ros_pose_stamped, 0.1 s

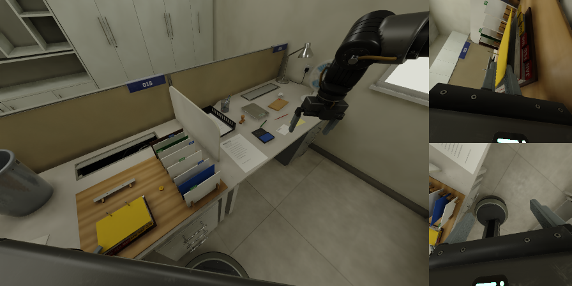R 569 -285 428, 0 0 -100, 0 -100 0, 110. L 158 472 65, 97 -24 -7, -10 -10 -99, 16. Base. Camera 130 10 776, 69 8 -72, 12 -99 0
right_pose: {position: {x: 0.5686, y: -0.2854, z: 0.4282}, orientation: {x: 1.000, y: 0.000, z: 0.000, w: 0.000}}
right_gripper: {position: 0.1100}
left_pose: {position: {x: 0.1575, y: 0.4724, z: 0.0653}, orientation: {x: -0.483, y: 0.549, z: -0.561, w: 0.388}}
left_gripper: {position: 0.0163}
base: {forward: 0.0000, left: 0.0000, turn_left: 0.000}

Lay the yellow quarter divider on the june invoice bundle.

right_pose: {position: {x: 0.5685, y: -0.2855, z: 0.4284}, orientation: {x: 1.000, y: 0.000, z: 0.000, w: 0.000}}
left_pose: {position: {x: 0.1509, y: 0.4736, z: 0.0652}, orientation: {x: -0.483, y: 0.549, z: -0.561, w: 0.388}}
left_gripper: {position: 0.0162}
